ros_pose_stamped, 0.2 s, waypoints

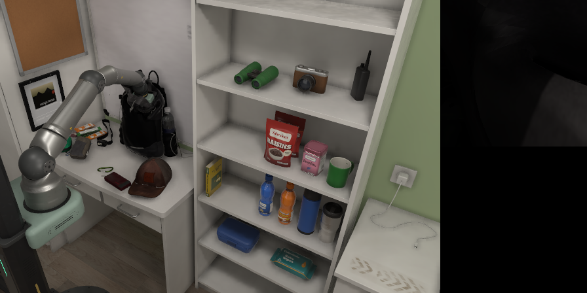R 765 155 246, 25 7 -97, 26 -96 0, 9. Base. Camera -531 -1089 1162, 72 44 -54, 53 -85 3
pose: {position: {x: 0.7652, y: 0.1553, z: 0.2461}, orientation: {x: -0.983, y: -0.132, z: -0.130, w: 0.016}}
gripper: {position: 0.0093}
base: {forward: 0.0000, left: 0.0000, turn_left: 0.000}

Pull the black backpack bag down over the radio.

pose: {position: {x: 0.7653, y: 0.1447, z: 0.1940}, orientation: {x: -0.983, y: -0.131, z: -0.128, w: 0.017}}
gripper: {position: 0.0066}
base: {forward: 0.0000, left: 0.0004, turn_left: 0.000}
